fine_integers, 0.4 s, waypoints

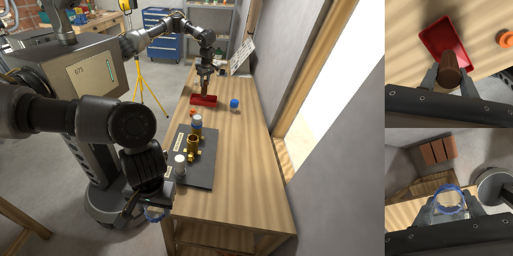R 590 -328 216, 0 0 -100, -98 -22 0, 58. L 442 545 146, 0 0 -100, -49 -87 0, 41. Base. Camera 742 -485 692, -26 70 -66, 93 37 4
59022,-32822,21638,-24495,19653,-14,5751,44167,54524,14575,-30363,8032,-28,4095,0,0,0

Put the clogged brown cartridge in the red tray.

59028,-32833,21634,-24494,19652,-8,4675,44197,54531,10658,-30365,8030,-34,3497,16,0,-1
